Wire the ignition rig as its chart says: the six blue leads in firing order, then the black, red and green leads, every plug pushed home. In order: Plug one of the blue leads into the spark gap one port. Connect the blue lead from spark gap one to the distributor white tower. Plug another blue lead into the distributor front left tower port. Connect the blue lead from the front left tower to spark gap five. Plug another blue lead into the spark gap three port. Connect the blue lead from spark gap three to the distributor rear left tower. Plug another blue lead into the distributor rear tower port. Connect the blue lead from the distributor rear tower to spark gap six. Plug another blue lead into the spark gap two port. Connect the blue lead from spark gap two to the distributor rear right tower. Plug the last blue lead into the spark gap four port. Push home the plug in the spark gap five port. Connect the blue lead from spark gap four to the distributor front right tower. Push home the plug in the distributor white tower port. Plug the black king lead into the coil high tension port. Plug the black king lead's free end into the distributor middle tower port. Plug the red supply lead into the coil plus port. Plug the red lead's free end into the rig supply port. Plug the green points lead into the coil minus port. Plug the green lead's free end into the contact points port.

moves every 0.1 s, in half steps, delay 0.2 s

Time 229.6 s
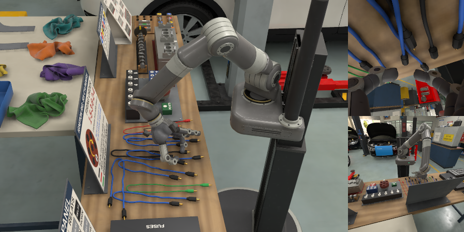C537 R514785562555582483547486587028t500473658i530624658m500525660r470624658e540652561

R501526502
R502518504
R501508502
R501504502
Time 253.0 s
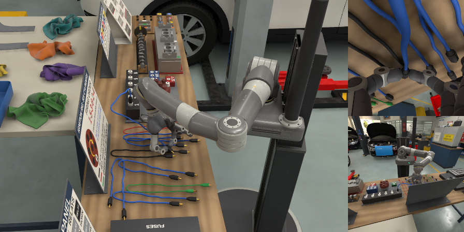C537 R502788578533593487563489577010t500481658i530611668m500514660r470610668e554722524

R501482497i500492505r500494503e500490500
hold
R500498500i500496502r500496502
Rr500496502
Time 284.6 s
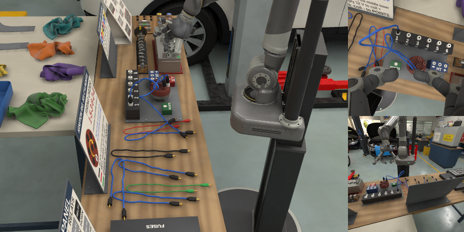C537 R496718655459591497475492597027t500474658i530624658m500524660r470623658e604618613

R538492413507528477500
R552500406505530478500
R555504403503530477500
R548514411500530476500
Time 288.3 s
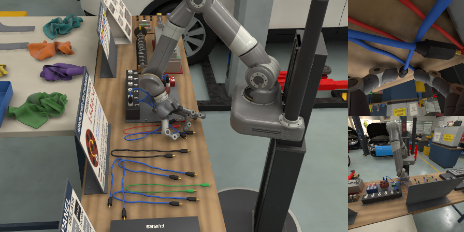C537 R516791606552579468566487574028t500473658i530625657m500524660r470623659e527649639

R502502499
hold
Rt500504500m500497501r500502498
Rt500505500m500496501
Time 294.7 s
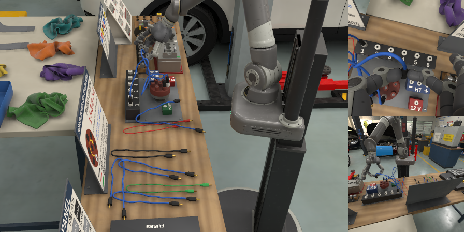C537 R471737685446583491473493596009t500480658i530595676m500512660r470594676e571624638

R456536524488472523500
R458538523487472521500
R458538523487472519500
R460538522486474517500
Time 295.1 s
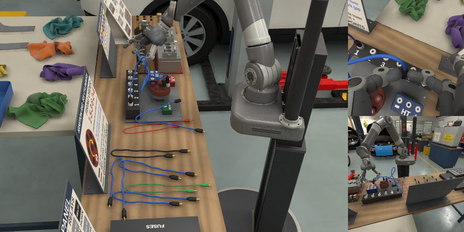C537 R462745690438573472452493588009t500480658i530595676m500512660r470594676e564634658

R469542518489478514500
R479546512491486509500
R489546505495494504500
R496538500499498503500
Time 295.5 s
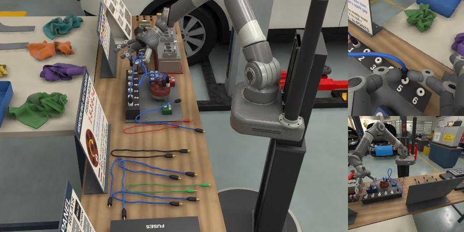C537 R453753694438562453436494577009t500480658i530595676m500512660r470594676e558651676

R499526498
R500514500
hold
hold
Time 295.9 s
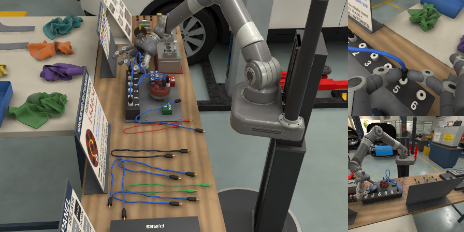C537 R452761694438560449433494574009t500480658i530595676m500512660r470594676e556659682

Rt500515491i500499501m500478486r500500501
R500500500t500516490m500476484
R497502499
R495508498496500500500
R493512494493500499500
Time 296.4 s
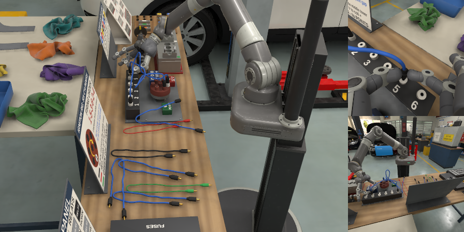C537 R452762695438560449434494575009t500480659i530595676m500512660r470595676e556659682

R495512498496500500500
R497510499t500514491m500478487
R500510500t500513492i500499500m500480488r500499500
R500510500t500515491m500478486
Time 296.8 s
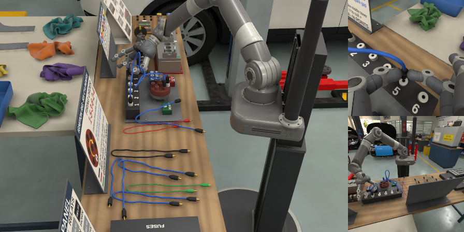C537 R451764694438558447434497575009t500480659i530594677m500512660r470594677e554661683

R500510500t500516490i500500499m500476484r500500499
R500514500
hold
Ri500501500r500501500
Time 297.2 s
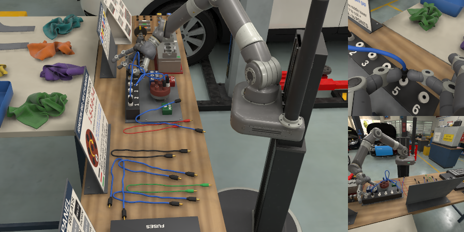C537 R451765694438558447434497575009t500480658i530593677m500512659r470593677e554662684

hold
hold
R500516500
R500518500
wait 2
R501514502
R501510502
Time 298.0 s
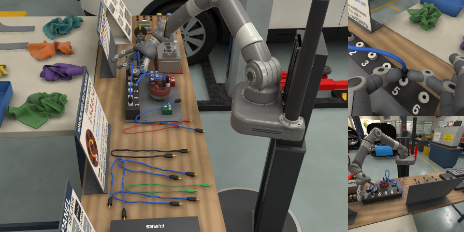C537 R451765694438558447434497575009t500480658i530594676m500512659r470594676e554663684

R503510503
R504510505
R504514505
R502518504
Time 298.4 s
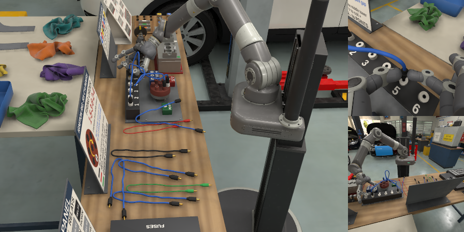C537 R451765694438558447434497575009t500480658i530594676m500512659r470594676e554662684

hold
R501518502
hold
hold
R499522503
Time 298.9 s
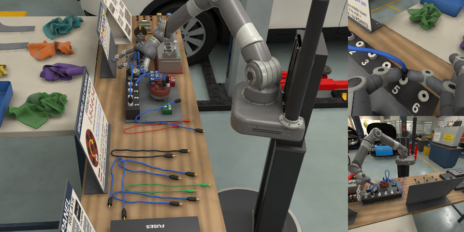C537 R451765694437557447434497575009t500480658i530594676m500512659r470594676e554663684

R497524503
R500524500
R503524497
R505524498
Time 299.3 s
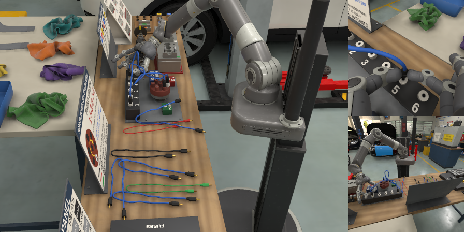C537 R451765694437557447434497575009t500480658i530594676m500512659r470594676e554663685

R506524499
R505522502
R502518504
R497518503
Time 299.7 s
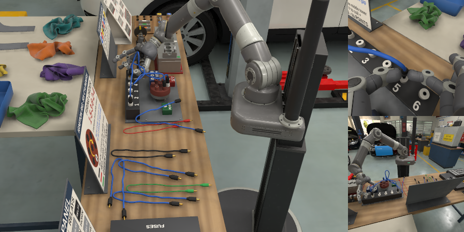C537 R452766695437558448434496575009t500480657i530594676m500512659r470594676e555663685

R495518502
R494518501
R493518499
R495518498
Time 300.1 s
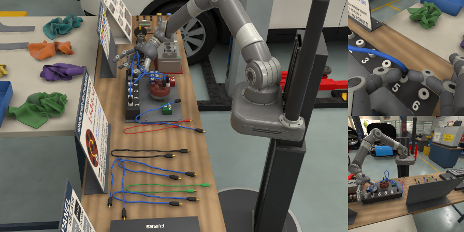C537 R452766695438558447434497575009t500480657i530594676m500512659r470594676e555664685

R499518498
hold
hold
hold
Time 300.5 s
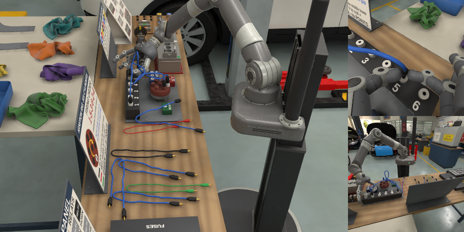C537 R452766695438558447434497575009t500480657i530594676m500512659r470594676e555663685

R499518498
R499524498
R499528498
R499534498
R497538499
R497534497
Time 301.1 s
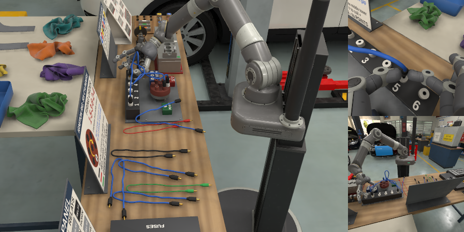C537 R452766695437558447434496575009t500480657i530594676m500513659r470594676e555663685

hold
R496520495
R496512495
R494506496
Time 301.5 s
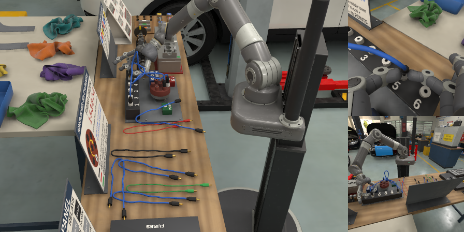C537 R452769695438558447434497575009t500480657i530594676m500512659r470594676e555665686

R497502497
R497502497
hold
hold
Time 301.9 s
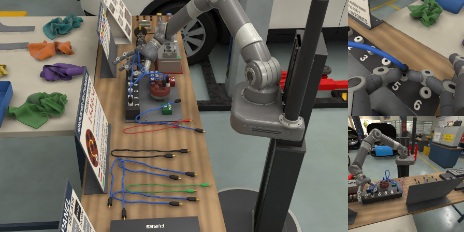C537 R452769695438558447434497575008t500480658i530594676m500512659r470594676e554665685

Rt500515492m500478487
Rt500507497m500490495
Rt500499500m500499500
Rt500498500m500502500
Rt500497500m500503500
Rt500496500m500505500
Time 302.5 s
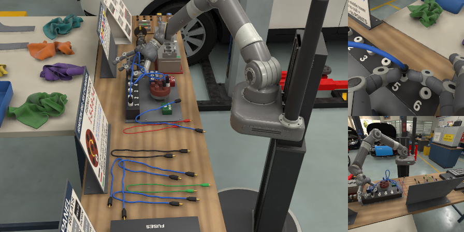C537 R452769695438558448434497575009t500479658i530594676m500512659r470594676e554664685

Rt500491500i500511494m500512500r500511494
Rt500485501i500517491m500519501r500517491
Ri500517491m500518502r500517491
Ri500516489m500513502r500516490
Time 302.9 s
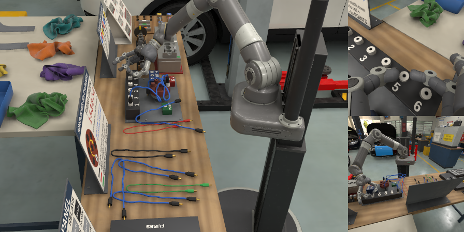C537 R452769695438558447434497575022t500474658i530599674m500519659r470599674e554665685

Ri500514489r500514489
Ri500512491r500512491
hold
R500498500i500504497r500504497
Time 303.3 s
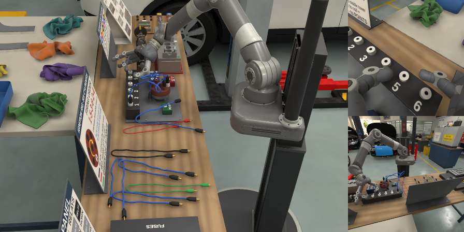C537 R452769695438558448434497575049t500463659i530619662m500535661r470618662e554665685

R503492501r500501499
R507480506
R514468511
R523458518r500503497
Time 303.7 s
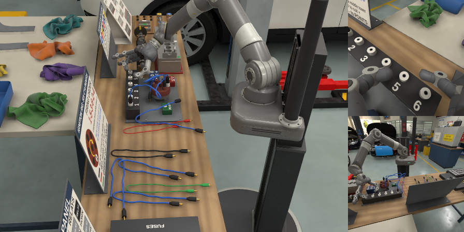C537 R452768695438558447434497575050t500462659i530624657m500535661r470624658e554664685

R531450525
R539446533
R546442539
R550440543
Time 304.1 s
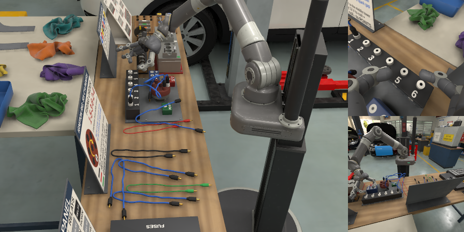C537 R458758700438558448434496575049t500463659i530625657m500535661r470622659e559659683

R551442545
R542452536
R529468524
R514484511
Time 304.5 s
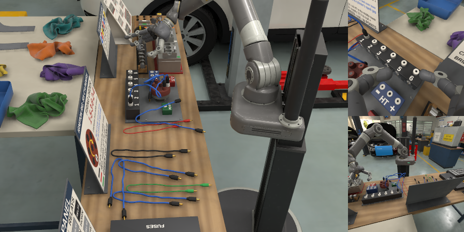C537 R469745709438558448434496575049t500463659i530625657m500535661r470623659e566653682

hold
hold
hold
R499500498500494500500t500501499m500498499r500502498
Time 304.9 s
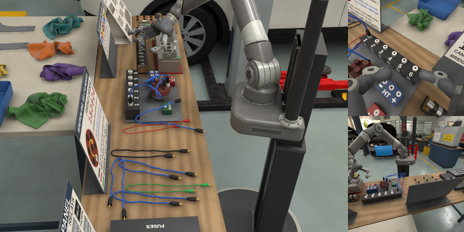C537 R471742711438558448434497575049t500463659i530625657m500535661r470623659e568652682

R498502496500488500500t500510499m500490499
R498502495502478499500t500502499i500499501m500496499
R497504493504470498500t500506498i500496503m500490496r500499500
R499506492503466497500t500503499i500500499m500495499r500503497
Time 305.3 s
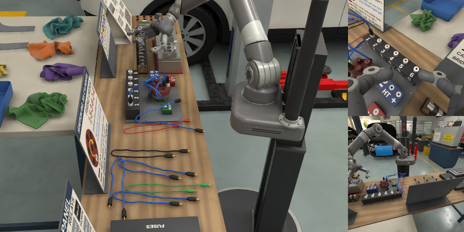C537 R471743711441558444429497570042t500466659i530625657m500531661r470622660e567653683

R498508490503464497500t500505499i500500499m500495499r500503497
R497514484505464498500t500510497i500497503m500489496r500502498
R497520473505462498500t500501500i500502499m500499500r500505495
R498526466507462497500t500504498i500497503m500492497r500503497
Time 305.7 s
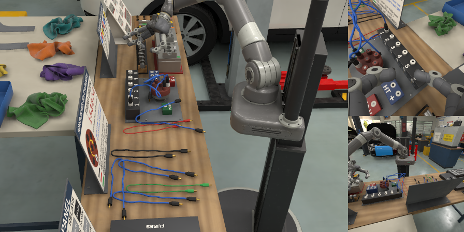C537 R471744709459561433413496550031t500470657i530623658m500524659r470620661e561662687

R497532464508464499500t500499501i500502498m500505503r500507494
R498534461508464499500t500500501r500505496
R498534461510464498500
R497534460511464500500r500503497
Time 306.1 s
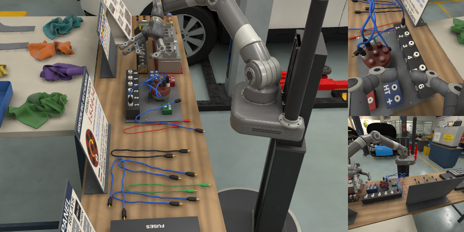C537 R471750701479566427403495523023t500474657i530622659m500520658r470620661e553669688

R499534459511464500500
R500534461509464500500r500502498
R498530461510464502500r500504496
R499520463511464504500
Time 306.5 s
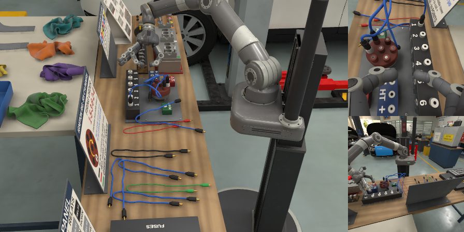C537 R472758692499571430400495495028t500473658i530624657m500524660r470622660e546672685

R500506467512464503500r500504496
R499492474513464505500r500504496
R498482477511466506500
R501478478511468506500
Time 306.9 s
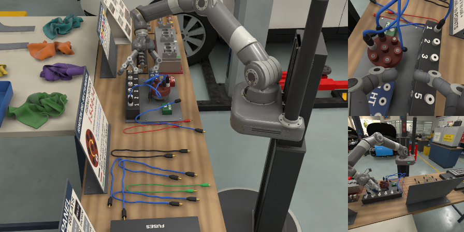C537 R472762685515577438406493468028t500473658i530624657m500524660r470622659e540672681

R503478477511468506500
R508490474509474505500
R512504473504482505500
R516518471
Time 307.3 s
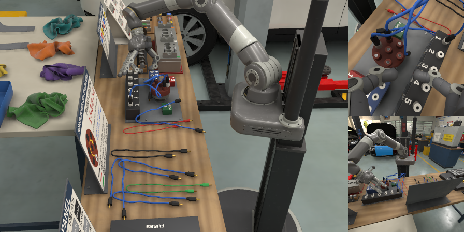C537 R473757680525583450417492445028t500473658i530624657m500524660r470622659e537666674

R518524472501498502500
R514520478
R511512484
R506506493
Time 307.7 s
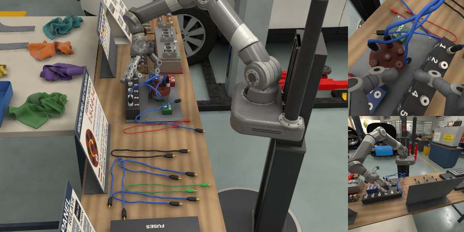C537 R476761674527584453420491440028t500473658i530624657m500524660r470622659e539661672

hold
hold
R504504494
R510510487
R514512478
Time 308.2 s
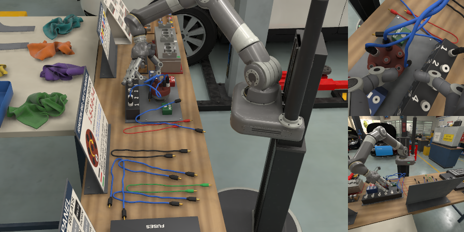C537 R477763673526584452420491441028t500473658i530624657m500524660r470622659e540660672

R515514476
R515512480
R510508487
hold
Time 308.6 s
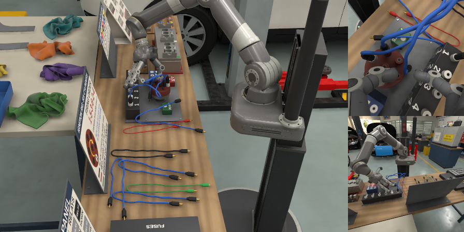C537 R480765669526584453420491440028t500473658i530624657m500524660r470622659e541658671

hold
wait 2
Rt500504500m500496500r500503497
Rt500505500m500495500
hold
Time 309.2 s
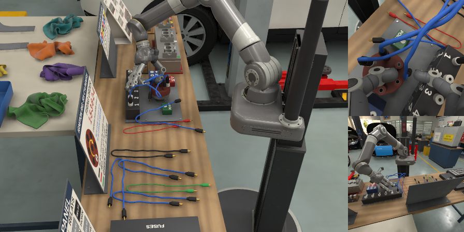C537 R481766667526584452420491441028t500473658i530624657m500524660r470622659e542657671

Rt500504500m500495500
Rm500495500
Rt500503500
Rt500503500m500495500
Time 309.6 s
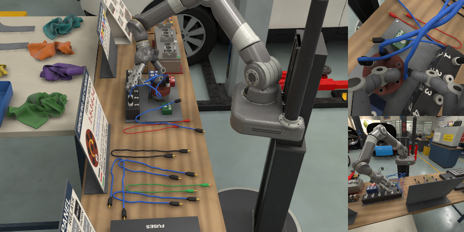C537 R481766667526584452420491441017t500478658i530624657m500519660r470621660e542657671

Rt500504500m500495500
Rt500504500
Rt500504500m500495500
Rt500504500m500495500
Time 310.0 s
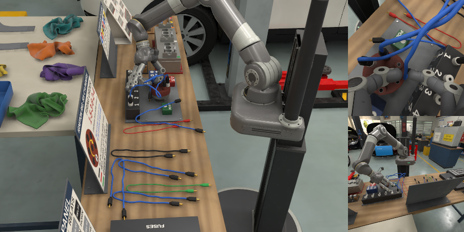C537 R481766667526584452420491441008t500481658i530624657m500513660r470621660e542657671

Rt500504499m500495500
Rt500505499m500495500
Rt500503498m500495498r500503497
Rt500510494i500495505m500486491r500500499
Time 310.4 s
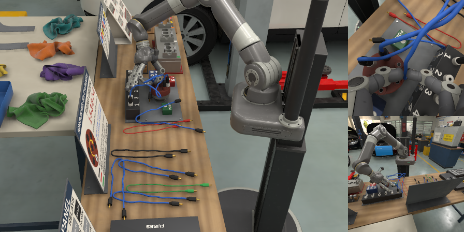C537 R481766667526584452420491441003t500484659i530624657m500510661r470621660e542657671

Rt500515490i500493506m500477484r500497503
Rt500517489i500493506m500475482r500494505
R497496499i500492506m500476484r500494505
R495490498i500492506r500493505
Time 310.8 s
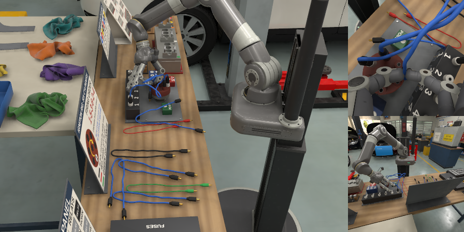C537 R481766667526584452420491441000t500486658i530620661m500508659r470617663e542657671

R490482498i500492506r500494504
R487476499i500492505r500496503
R487466501i500492505r500495503
R487458501i500493504r500495503
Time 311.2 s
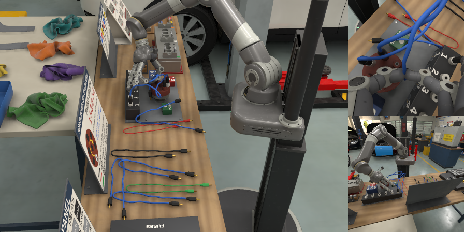C537 R479763667526584453420491441000t500486657i530611668m500507659r470610669e542657670

R486452504499500498500i500493504r500498501
R487452506i500494503r500497501
R493468503i500495503r500497502
R498488501i500496502r500496502
